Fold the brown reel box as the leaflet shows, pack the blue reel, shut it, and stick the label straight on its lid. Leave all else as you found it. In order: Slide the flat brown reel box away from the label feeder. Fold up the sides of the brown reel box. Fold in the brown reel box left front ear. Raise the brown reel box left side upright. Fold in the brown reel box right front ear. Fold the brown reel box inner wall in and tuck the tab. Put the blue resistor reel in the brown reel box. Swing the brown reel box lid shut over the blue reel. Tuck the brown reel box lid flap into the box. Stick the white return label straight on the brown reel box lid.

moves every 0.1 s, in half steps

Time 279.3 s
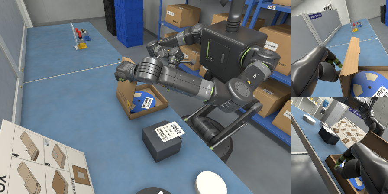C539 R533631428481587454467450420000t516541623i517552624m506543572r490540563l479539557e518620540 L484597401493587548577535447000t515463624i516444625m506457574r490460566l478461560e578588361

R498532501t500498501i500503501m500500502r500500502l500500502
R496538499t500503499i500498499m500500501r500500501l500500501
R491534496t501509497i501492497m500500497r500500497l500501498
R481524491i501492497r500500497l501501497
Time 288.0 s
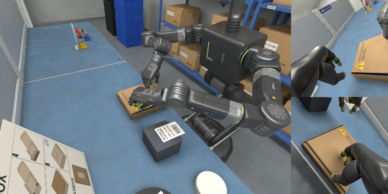C539 R512632432506600506434509425031t515515624i515579625m507544574r490540566l478539559e509597524 L493619382465591522579542456008t515470624i515436625m507456574r490460566l478461560e603598344

R488514495507498494500 L531490475499494502500
R491514498
R494508502
Ri499504500
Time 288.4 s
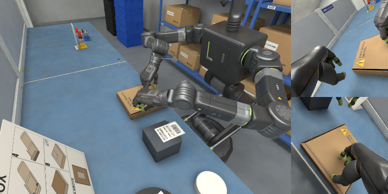C539 R510633431508599509435512425031t515514624i516577625m507544574r490540566l478539559e509598522 L497618379463591520580542458009t515470624i515436625m507456574r490460566l478461560e608598342

hold
L501496502
Ri498506501
hold
Ri498507501
Ri499508500 L499496502
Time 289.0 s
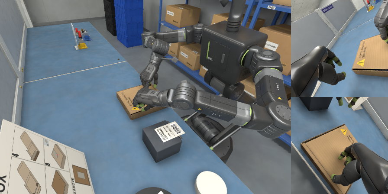C539 R511633431508599509435512425031t515514624i515577625m507544574r490540566l478539559e509598522 L497618379463591520580542458009t515470624i515436625m507456574r490460566l478461560e608598342

hold
hold
Ri498509500
hold
R497502505t500501500i499503500 L502494501501498502500
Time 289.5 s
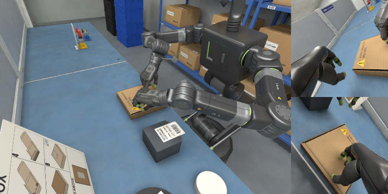C539 R510633431508599509435512425032t515514624i515578625m507544574r490540566l478539559e509598522 L497618379463591520580542458009t515470624i515436625m507456574r490460566l478461560e607598342

R488476511498496501500t500502500 L512476497500490506500
R476450519493490504500t500503500i500499500 L520460491501480510500t500502500i500498500
R466444528487484505500t500501500 L529466484500470515500
R459462534484480508500t500501500m500500499r500500499 L535486483500466516500
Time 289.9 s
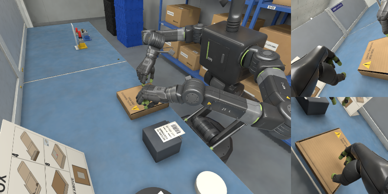C539 R505625435505600503441506419030t515516624i515578625m507544574r490540566l478539559e509595528 L500612376453587514582549471011t515472624i515435625m507456574r490460566l478461560e614595340

R452480537480476509500t500504500i500496500m500500501r500500501 L537502482501466518500
R448488538479474508500t500507500i500493500 L535506483501466518500t500503500i499497500
R444492540479474508500t500501500i500498500m500500501r500500501 L533504483501466518500
R444490540478474510500t500501500i501499500m500500499r500500499 L533502483501464520500
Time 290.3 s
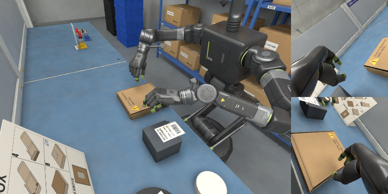C539 R494623442500599489457490410024t515520624i515574625m507544575r490540566l478540559e512598542 L507613372440580501580559491015t515475624i515432625m507456574r490460566l478461560e625599338

R446490539478474510500t500501500i500498500m499500500r500500499 L532502481501464520500i500499500
R448492538480474509500t500508500i500492500 L532502481501464518500t500502500i500498500
R446492539479474508500t500512500i500489500 L532504479501464518500
R446492539479474508500t500505500i500495500 L532504481501464518500t500502500i500498500
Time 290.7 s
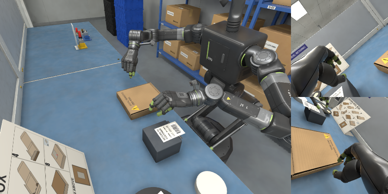C539 R482621449497597474475474407011t515528625i515566625m506543574r490540566l478539559e516601553 L513614367432572486571570510018t515476624i515430625m507456574r490460566l478461560e632609340

R444492540478474510500t500504500i500495500 L532504481501464520500
R450492536480474509500t500504500i500495500 L528502482501466518500e506538515
R469494523487484507500 L518502489499478511500e500522508
R490496509495494503500t500505500i501495500 L507500496499490504500
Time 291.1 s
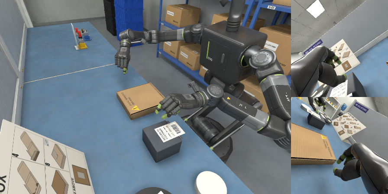C539 R474620454497593463490463408005t515532625i515561625m506544574r490540566l478539559e518605555 L518614364428565473560576523019t515477624i515429625m507456574r490460566l478461560e634616342

Rt500505500i501495500
Rt500501499i500498499m500500499
R502498499t500502499i500498499
Ri500499500
L502500499
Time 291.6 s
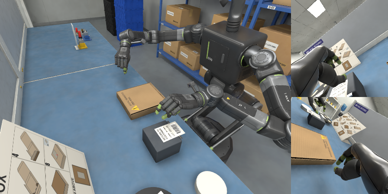C539 R474620454496593463490463408000t515536624i516557625m506544574r490540566l478539559e519605555 L518614364429564473560577524019t515477624i515429625m507456574r490460566l478461560e634617342

Rr500500499l501500499
Rm500500499 L504500499
hold
hold
hold
